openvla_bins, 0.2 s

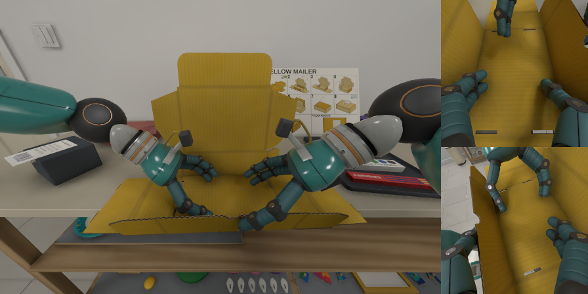R 56 90 272, -71 56 43, 26 -36 90, 108, tips 0 -62 146, 12 63 147, -12 63 147. L -27 99 323, 71 60 37, -1 53 -85, 90, tips 0 54 146, 12 -53 147, -12 -54 147. Base. Head 0 28. Camera 1060, 0 -88 -47

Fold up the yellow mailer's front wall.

127 128 132 107 133 129 210 128 128 128 128 128 128 128 128 128 128 128 128 128 128 128 182 128 128 128 128 128 128 128 128 128 128 128 128 128 128
